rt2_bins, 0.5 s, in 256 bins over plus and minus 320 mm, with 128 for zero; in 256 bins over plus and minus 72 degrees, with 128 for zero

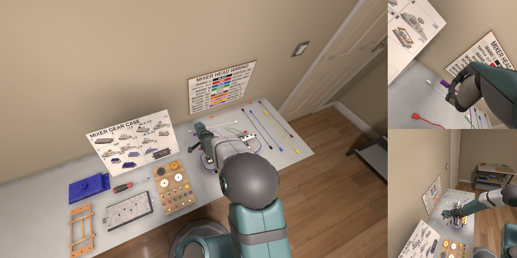R 39 667 180, 5 23 -97, -8 97 22, 0, tips 18 41 107, 19 51 108, 7 45 62. Base. Head 82 58. Camera -50 241 931, 7 52 -85, 99 -14 0

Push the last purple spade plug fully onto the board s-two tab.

0 110 153 113 106 163 89 255 128 128 128 128 128 128 128 128 128 128 128 128 128 128
